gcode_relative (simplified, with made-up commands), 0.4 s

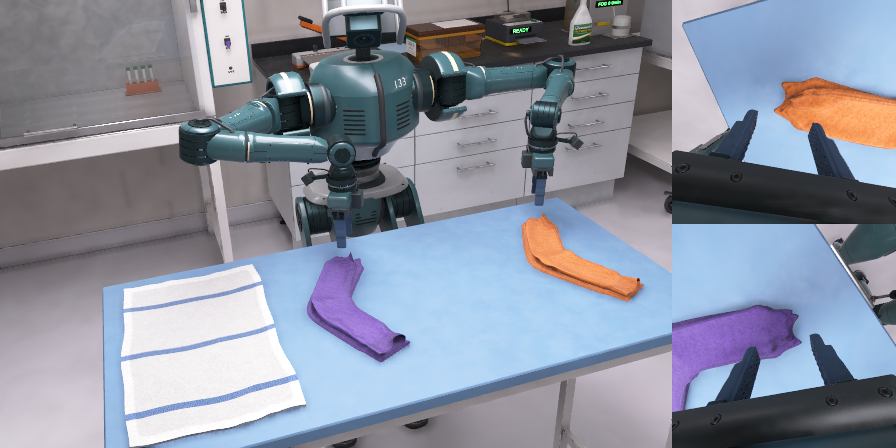R 333 -167 912, 1 -1 -100, -87 50 -1, 59. L 320 347 914, 0 -1 -100, 90 -44 0, 60. Base. Camera 1661 -567 1648, -86 25 -45, 30 95 -5

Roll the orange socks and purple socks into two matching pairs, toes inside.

T1 G91 G1 X-1.7 Y-0.1 Z-0.1 A0.3 B0.1 C-0.8 S62.4
T2 G91 G1 X-0.7 Y2.6 Z0.5 A-0.1 B-0.1 C-0.4 S60.2
